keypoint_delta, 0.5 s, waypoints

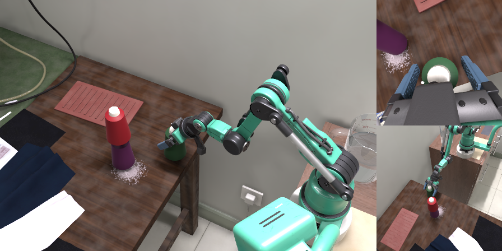R -54 1002 811, -48 79 38, 62 0 78, 76. Camera 1825, -1 76 65, 100 1 0

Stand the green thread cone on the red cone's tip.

R500500500521500526480500475
